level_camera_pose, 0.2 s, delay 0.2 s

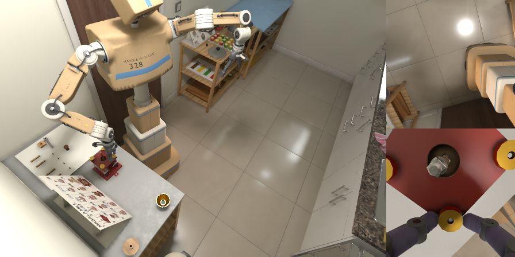R -355 1162 642, 0 100 0, -4 0 100, 24, tips 0 -20 145, 0 20 146. L 317 801 1070, 0 100 0, -77 0 -64, 126, tips 0 75 146, 0 -74 147. Base. Camera 1305, 8 79 60, 99 -10 0
R411790410500600500496500600024t500500500i500500500 L579700518500600500423500436126t500500500i500500500 B500500500

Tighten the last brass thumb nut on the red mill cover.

R411791411500600500427501568022i500499500
